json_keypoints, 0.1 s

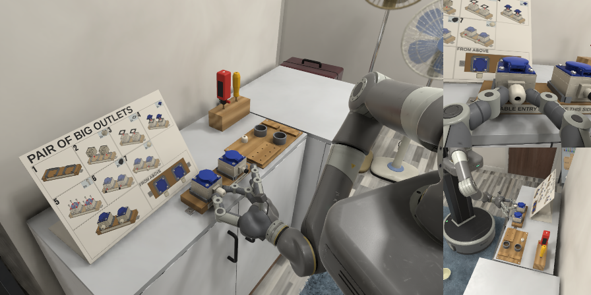R 514 181 51, 92 40 0, 40 -92 5, 19, tips 0 -23 175, 30 120 162, 0 20 178, -30 119 162. Base. Camera -88 411 674, 76 -29 -58, -36 -93 -1
{"arm": {"points": [403.8, 133.3, 50.3, 506.2, 198.9, 49.8, 521.7, 162.9, 51.6], "thumb": [0.0, -22.6, 175.4], "index": [30.3, 119.7, 161.5], "middle": [0.0, 19.9, 178.1], "ring": [-30.3, 119.0, 161.6]}, "base": [0.0, 0.0, 0.000]}

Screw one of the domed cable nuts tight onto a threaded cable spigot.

{"arm": {"points": [404.2, 132.5, 51.2, 505.9, 199.1, 51.2, 522.0, 162.8, 50.3], "thumb": [0.0, -24.6, 176.4], "index": [30.3, 123.7, 157.5], "middle": [0.0, 21.9, 179.1], "ring": [-30.3, 124.0, 157.6]}, "base": [0.1, 0.0, 0.000]}
